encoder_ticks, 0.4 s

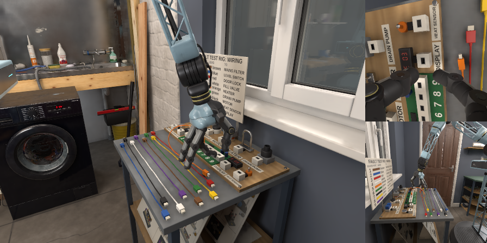R joints 16 52 7 107 -75 12 -112, 748 -156 85, 27 -16 -95, -95 10 -29, 20, tips 0 -23 176, 30 125 157, 0 21 178, -30 124 157. Torso joints 649. Base. Camera 354 -707 447, 40 84 -36, 90 -44 -2
2227,2641,2125,3270,1195,2179,773,20,0,-23,176,30,125,157,0,21,178,-30,124,157,649,0,0,2048

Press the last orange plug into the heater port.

2110,2642,1967,3286,1091,2026,944,21,0,-23,176,30,125,156,0,21,178,-30,125,157,648,0,0,2048
